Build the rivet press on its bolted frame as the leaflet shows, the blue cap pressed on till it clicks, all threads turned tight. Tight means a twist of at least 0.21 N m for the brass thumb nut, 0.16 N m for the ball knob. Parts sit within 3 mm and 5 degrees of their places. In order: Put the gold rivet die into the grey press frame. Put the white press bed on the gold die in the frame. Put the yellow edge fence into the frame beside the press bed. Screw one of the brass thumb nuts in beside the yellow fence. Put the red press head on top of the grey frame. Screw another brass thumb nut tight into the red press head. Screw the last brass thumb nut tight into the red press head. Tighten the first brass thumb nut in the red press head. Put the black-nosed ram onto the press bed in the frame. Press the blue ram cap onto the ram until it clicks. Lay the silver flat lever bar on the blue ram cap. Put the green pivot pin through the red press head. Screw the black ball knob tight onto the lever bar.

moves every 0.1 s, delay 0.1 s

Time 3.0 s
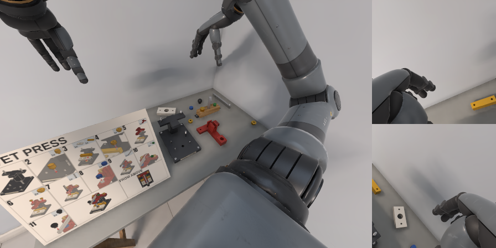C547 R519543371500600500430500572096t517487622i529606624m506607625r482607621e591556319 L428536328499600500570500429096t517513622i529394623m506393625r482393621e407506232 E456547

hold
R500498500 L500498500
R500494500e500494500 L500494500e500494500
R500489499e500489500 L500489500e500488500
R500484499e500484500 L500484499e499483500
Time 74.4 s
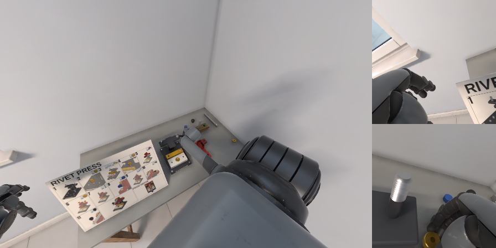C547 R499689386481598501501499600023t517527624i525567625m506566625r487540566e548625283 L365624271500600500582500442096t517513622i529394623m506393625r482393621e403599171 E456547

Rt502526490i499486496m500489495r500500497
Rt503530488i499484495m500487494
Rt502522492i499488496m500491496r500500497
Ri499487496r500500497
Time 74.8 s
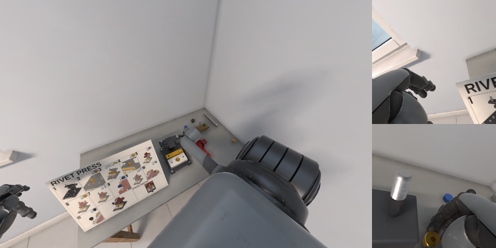C547 R499689385481598501501499600019t517530623i525566625m506565624r487540564e548625283 L365624271500600500582500442096t517513622i529394623m506393625r482393621e403599171 E456547

Rt503521493i499488496
Rt503520493r500500497
hold
R500499500t502519494i499489497m500492497r500500497
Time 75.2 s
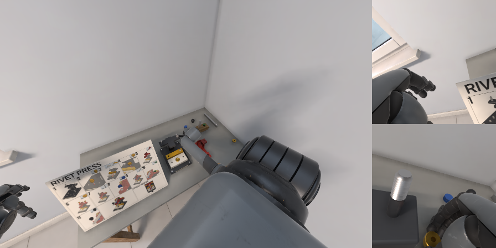C547 R499689385481598501501499600019t517530623i525565625m506565624r487540560e548625283 L365624271500600500582500442096t517513622i529394623m506393625r482393621e403599171 E456547

R500495500
R501491498
R505487493r500501499
R510485487499499500500
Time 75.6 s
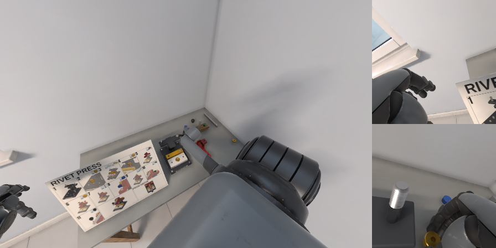C547 R499686385481598501501499600019t517530623i525566625m506565624r487540558e549625283 L365624271500600500582500442096t517513622i529394623m506393625r482393621e403599171 E456547

R515484479499498500500t502518494r500501499
R519484471500497500500t503521493i499488496m500491497r500501499
R515483464500496500500t503524491i499486495m500490496r500501499
R507481460500495500500t504527490i499485495m500488495r500501499
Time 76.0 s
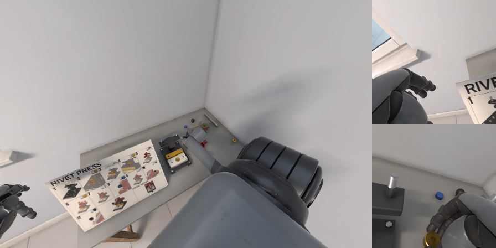C547 R506679375481598500498499600019t517530623i525566625m506565624r487542557e557624274 L364624271500600500582500442096t517513622i529394623m506393625r482393621e403599171 E456547

R490481464500495500500e519493480
R474483471500495500500i499485495e513495495
R469488479499496500500e501499500
R471493485e492503499
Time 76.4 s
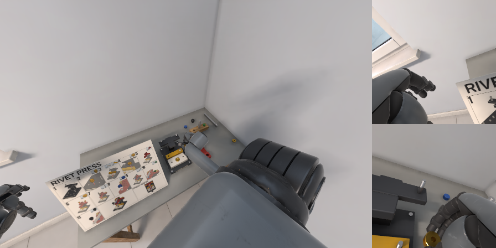C547 R500671361481598499490499600019t517530623i525565624m506564624r486543556e564622265 L364624271500600500582500442096t517513622i529394623m506393625r482393621e403599171 E456547

R478500490500499500500e491503500
R487506494500498500500t503525490i499486495m500489495e499501504
R495505497e503499504
R499502499t503522492i499488496m500491496e502499502
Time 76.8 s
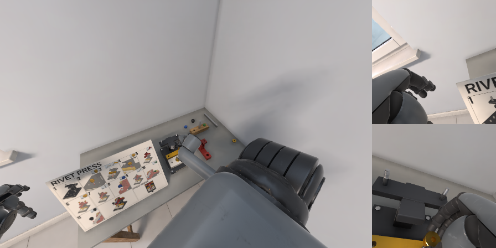C547 R492672357481598498488500599019t517530623i525565624m506564624r486543556e562623265 L365625271500600500582500442096t517513622i529394623m506393625r482393621e404599171 E456547

R500500500t502517495i499490497m500493498
Rt503518494i499489497m500493497
R500500500m500492497
R500502500501500500500
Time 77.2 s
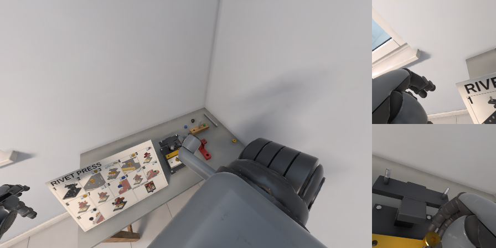C547 R492672356481598498488500599019t517530623i525566624m506565624r486543556e562623266 L365625271500600500582500442096t517513622i529394623m506393625r482393621e403599171 E456547

R500505500502500499500
R500505499t502519494i499488496
R500504499
R501502500
